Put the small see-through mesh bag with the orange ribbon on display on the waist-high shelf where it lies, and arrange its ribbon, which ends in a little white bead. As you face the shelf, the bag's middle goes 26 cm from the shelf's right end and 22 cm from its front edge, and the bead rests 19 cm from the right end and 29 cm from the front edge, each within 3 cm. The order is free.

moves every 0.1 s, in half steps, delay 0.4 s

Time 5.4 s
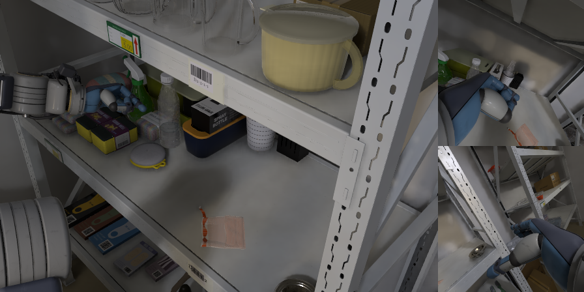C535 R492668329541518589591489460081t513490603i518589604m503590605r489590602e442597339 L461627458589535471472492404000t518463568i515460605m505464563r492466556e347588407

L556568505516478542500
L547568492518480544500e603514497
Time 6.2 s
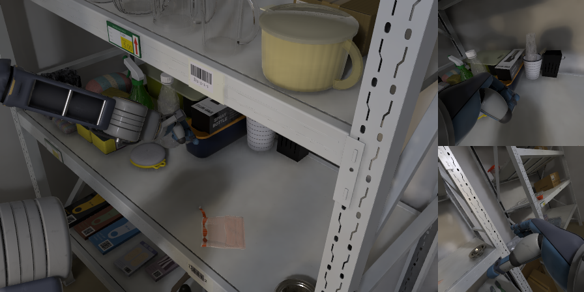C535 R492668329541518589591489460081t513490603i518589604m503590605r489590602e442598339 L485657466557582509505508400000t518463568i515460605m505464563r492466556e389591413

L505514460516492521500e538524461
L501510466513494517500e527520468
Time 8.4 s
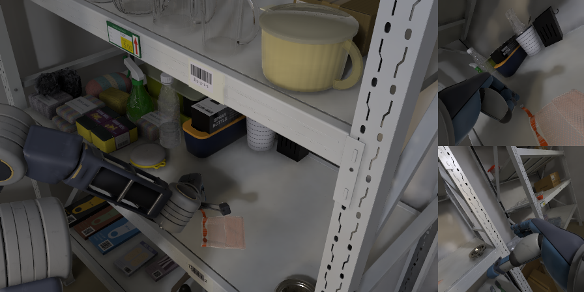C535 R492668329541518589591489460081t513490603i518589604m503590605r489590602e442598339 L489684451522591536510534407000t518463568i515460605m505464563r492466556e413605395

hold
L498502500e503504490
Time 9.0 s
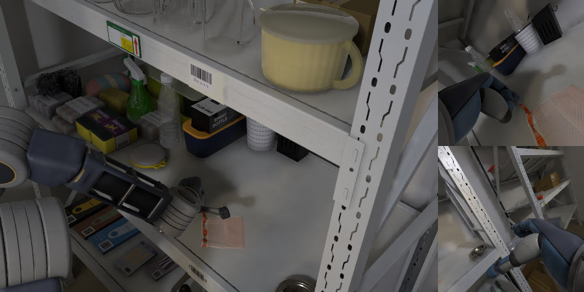C535 R492668329541518589591489460081t513490603i518589604m503590605r489590602e442597339 L488685451522591535510534406000t518463568i515460605m505464563r492466556e413606394

L496510500
L496510500
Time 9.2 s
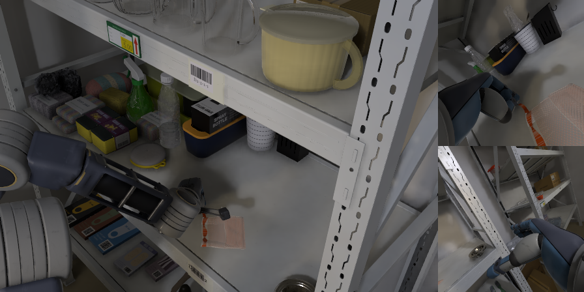C535 R492668329541518589591489460081t513490603i518589604m503590605r489590602e442597339 L488686450522591535510534407000t518463568i515460605m505464563r492466556e414606394

L496508500
L498508498
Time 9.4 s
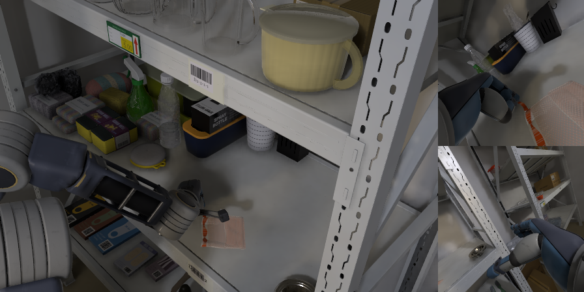C535 R492668329541518589591489460081t513490603i518589604m503590605r489590602e442597339 L488688450522591535510534407000t518463568i515460605m505464563r492466556e414607393

L498510500
L498510500
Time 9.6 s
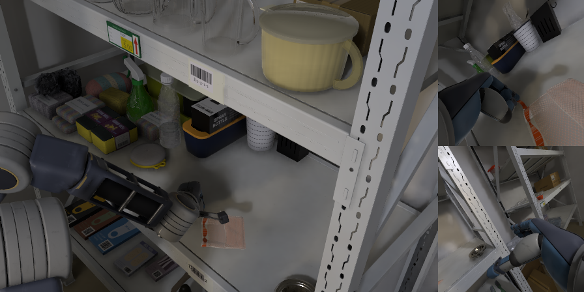C535 R492668329541518589591489460081t513490603i518589604m503590605r489590602e442597339 L488689450522591535510534406000t518463568i515460605m505464563r492466556e415607393

L498498500
hold
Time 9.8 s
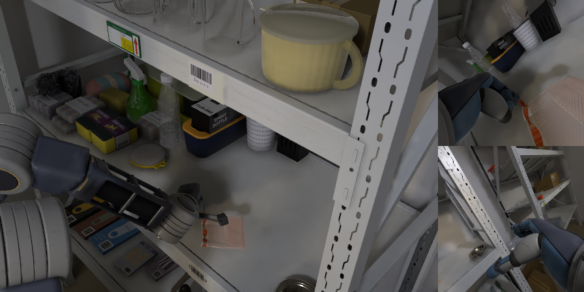C535 R492668329541518589591489460081t513490603i518589604m503590605r489590602e442597339 L488690450522591535510534406000t518463568i515460605m505464563r492466556e415608393

hold
hold
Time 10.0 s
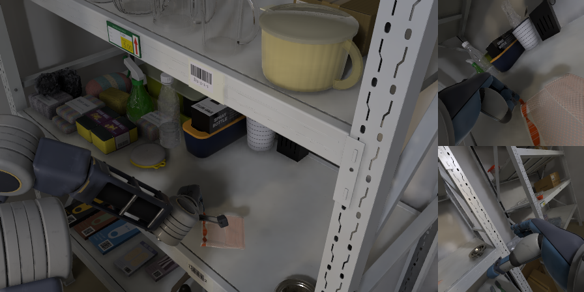C535 R492668329541518589591489460081t513490603i518589604m503590605r489590602e442597339 L488691450522591536510534407000t518463568i515460604m505464563r492466556e416608393

hold
hold
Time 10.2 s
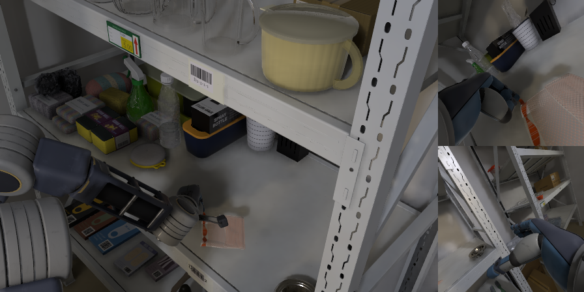C535 R492668329541518589591489460081t513490603i518589604m503590605r489590602e442598339 L488691450522591535510534407000t518463568i515460605m505464563r492466556e415608393

L498502500
L500504502i499499500
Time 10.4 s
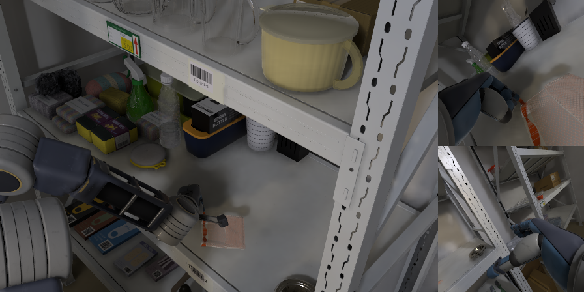C535 R492668329541518589591489460081t513490603i518589604m503590605r489590602e442598339 L488691450522591535510534407000t518463568i515460605m505464563r492466556e415608393

L505504510502510500500
L512504523502520500500
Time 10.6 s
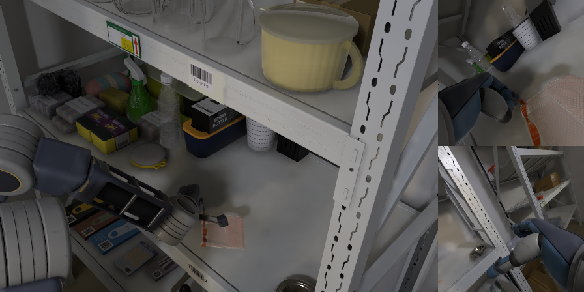C535 R492668329541518589591489460081t513490603i518589604m503590605r489590602e442597339 L488691450522591535510534407000t518463568i515460605m505464563r492466556e415608393

L521504534500528500500
L529504541500534500500
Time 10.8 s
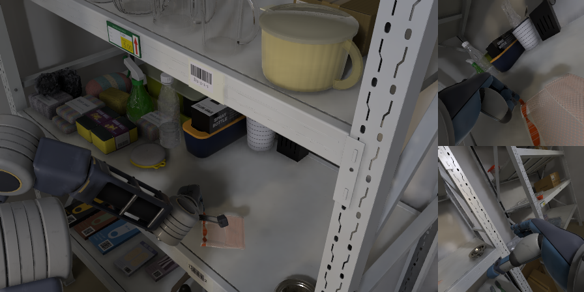C535 R492668329541518589591489460081t513490603i518589604m503590605r489590602e442597339 L488691450522591536510534407000t518463568i515461604m505464563r492466556e416608393

L537502539500538498500
L539502536500540498500
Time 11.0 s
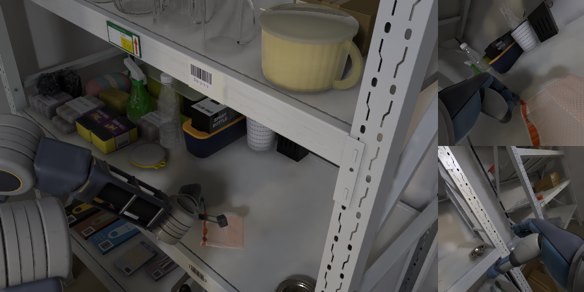C535 R492668329541518589591489460081t513490603i518589604m503590605r489590602e442597339 L489691452525590535503535406000t518463568i515462604m505464563r492466556e415608394

L543502532502540498500
L546502526502540498500
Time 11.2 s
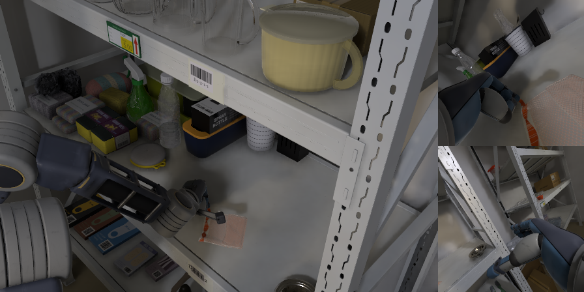C535 R492668329541518589591489460081t513490603i518589604m503590605r489590602e442598339 L493691456529590532492535407000t518463568i515462604m505464563r492466556e416607396

L546504520500540498500i499496501
L547504516500538500500
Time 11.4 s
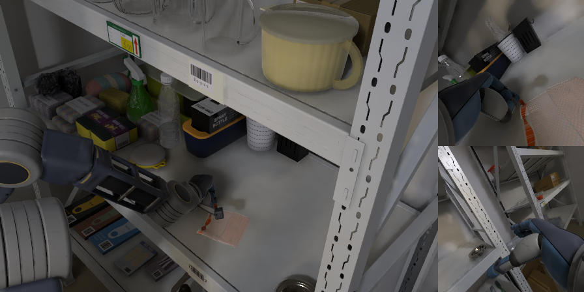C535 R492668329541518589591489460081t513490603i518589604m503590605r489590602e442598339 L497691460533590527479536409000t518463568i515462604m505464563r492466556e417608398

L551504510500538500500
L554504505498540498500i499496501
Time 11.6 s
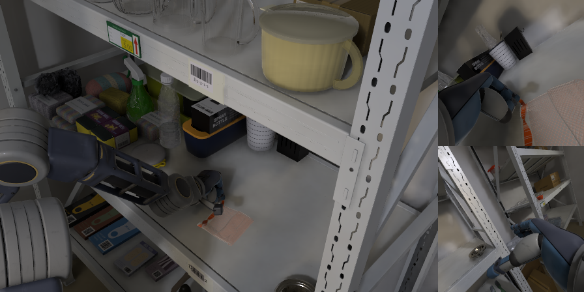C535 R492668329541518589591489460081t513490603i518589604m503590605r489590602e442598339 L503691463538590523466537413000t518463568i515462604m505464563r492466556e418609399

L554506499498540498500i499495501
L555506495500540498500
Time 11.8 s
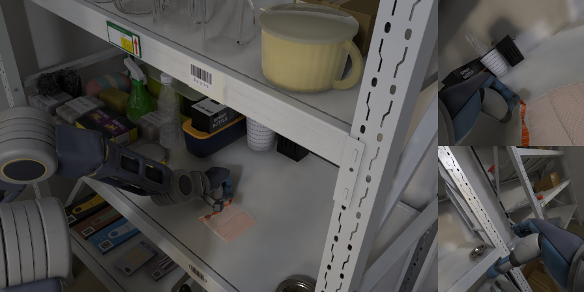C535 R492668329541518589591489460081t513490603i518589604m503590605r489590602e442597339 L508691465541590518454537419000t518463568i515462604m505464563r492466556e420609404

L555506491500540498500
L553506487498540498500i499495501
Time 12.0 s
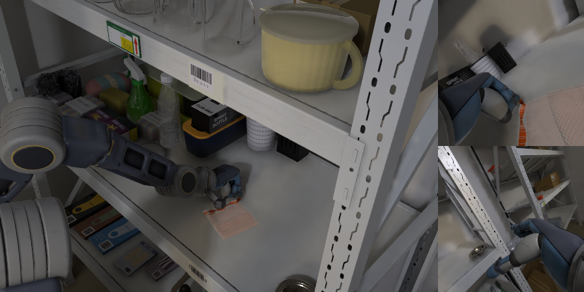C535 R492668329541518589591489460081t513490603i518589604m503590605r489590602e442597339 L514691465543589512444537426000t518463568i515461604m505464563r492466556e420609413

L554506483498540500500
L556506479498540500500i499495501
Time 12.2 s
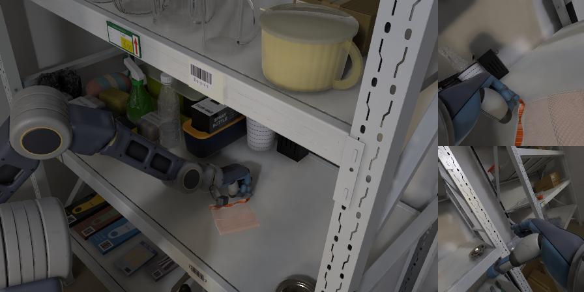C535 R492668329541518589591489460081t513490603i518589604m503590605r489590602e442598339 L520691465545589506434538435000t518463568i515461604m505464563r492466556e421610423

L556506475498540498500i499495501
L557506473498540498500i499495501
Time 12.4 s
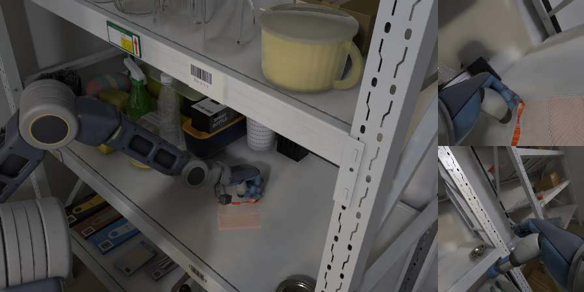C535 R492668329541518589591489460081t513490603i518589604m503590605r489590602e442598339 L526691463546589499426538445000t518463568i515460604m505464563r492466556e421612432

L561504469500540500500i499495501
L563504467500538500500
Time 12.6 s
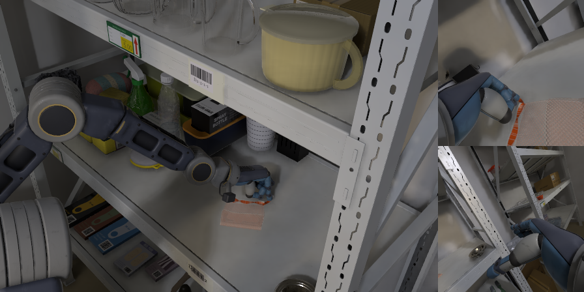C535 R492668329541518589591489460081t513490603i518589604m503590605r489590602e442598339 L532691461545589492418538456000t518463568i514460605m505464563r492466556e421617442

L553502472498530500500
L536502481498520500500
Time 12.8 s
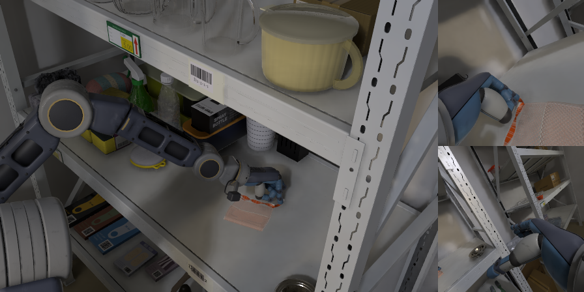C535 R492668329541518589591489460081t513490603i518589604m503590605r489590602e442597339 L538691458544588486413538468000t518463568i514459605m505464563r492466556e422623451

L517502487
L505502494
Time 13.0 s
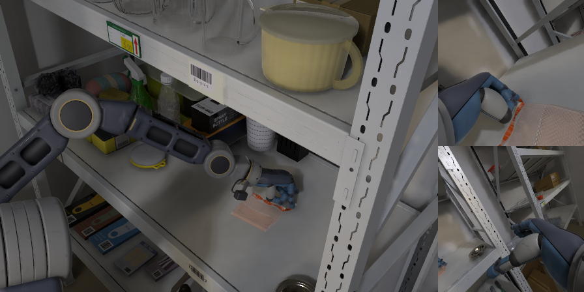C535 R492668329541518589591489460081t513490603i518589604m503590605r489590602e442597339 L545691454542589480410538481000t518463568i514459605m505464563r492466556e425633458

hold
hold
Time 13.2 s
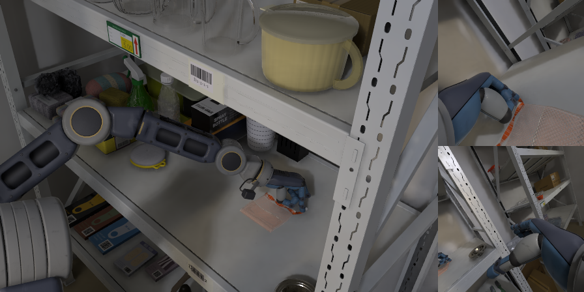C535 R492668329541518589591489460081t513490603i518589604m503590605r489590602e442597339 L549691452540589476408538488000t518463567i514459605m505464563r492466556e428640461

hold
hold
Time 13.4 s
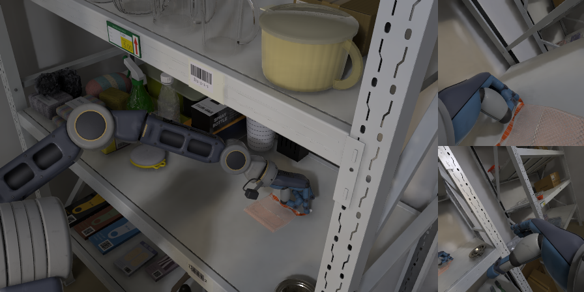C535 R492668329541518589591489460081t513490603i518589604m503590605r489590602e442597339 L550691451540588476408538488000t518463567i514459605m505464563r492466556e428641461

hold
L498498500
